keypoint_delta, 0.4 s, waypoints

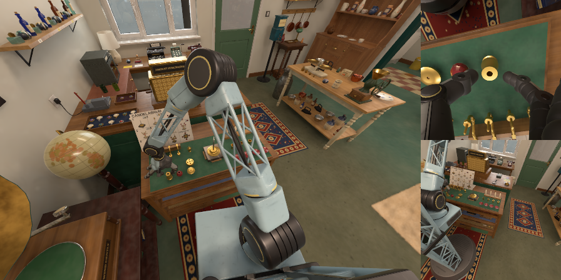R -280 818 436, 0 100 0, -100 0 -6, 42, tips 0 -34 176, 30 122 159, 0 31 178, -30 122 159. Base. Head -8 49. Camera 910, 0 75 66, 100 0 0

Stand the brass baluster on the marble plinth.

R501519500492500499509500500t500504499i500501499m500493499r500501499 B500500500 E499500
